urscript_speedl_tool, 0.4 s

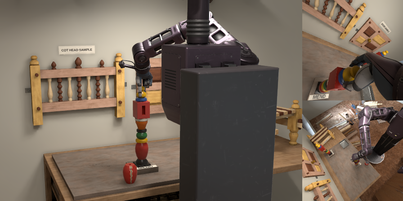R -42 278 1625, 0 100 0, 11 0 99, 40, tips 13 12 105, 20 64 105, 5 65 105, -8 36 47, -18 35 43. Base. Camera 631, 0 19 98, 100 0 0

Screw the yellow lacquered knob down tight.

speedl(in_tool([0.002, -0.002, -0.001, -0.01, 0.00, -1.96]), a=5)
rq_move(101)
set_thumb([-0.001, -0.006, 0.000])
set_index([0.000, 0.011, 0.000])
set_middle([0.000, 0.004, 0.000])
set_ring([0.000, -0.004, 0.012])
set_little([0.000, -0.003, 0.008])
set_base([0.000, 0.000, 0.000])
